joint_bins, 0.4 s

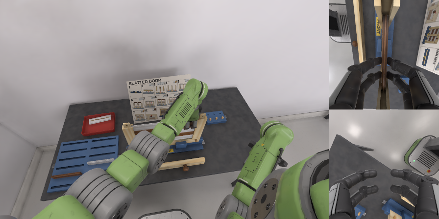R joints 46 -25 49 86 121 138 -45, 300 -463 918, -5 -11 -99, -58 82 -6, 25, tips 18 -20 131, 18 20 131, -18 20 130, -18 -20 131. L joints -42 48 10 38 140 118 2, 524 -199 960, 0 1 -100, 100 0 0, 4, tips 18 10 146, 18 -10 146, -18 -10 146, -18 10 146. Torso joints 802. Base. Head -9 52. Camera 108 -14 1643, 61 -9 -78, -15 -99 0

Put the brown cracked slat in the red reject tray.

128 128 128 128 128 128 128 50 128 128 128 128 128 128 128 128 128 128 128 128 128 122 152 132 106 164 106 0 128 128 128 128 128 128 128 128 128 128 128 128 128 128 128 128 128 128
